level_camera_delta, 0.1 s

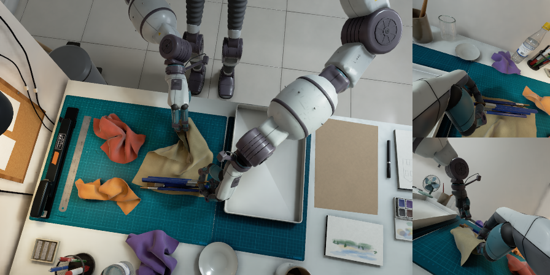R -70 983 343, 5 79 -60, -7 -60 -80, 0, tips 21 52 151, 30 69 154, 6 67 153. L -11 990 150, -70 68 21, -15 -43 89, 0, tips 24 -47 133, 29 -66 135, 9 -56 79. Base. Camera 1038, 1 96 29, 100 -1 0

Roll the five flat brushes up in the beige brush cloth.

R501503502499500500501t502505498i500496498m500500500 L494502502501500500500t501494497i500506497m500501501 B500500500
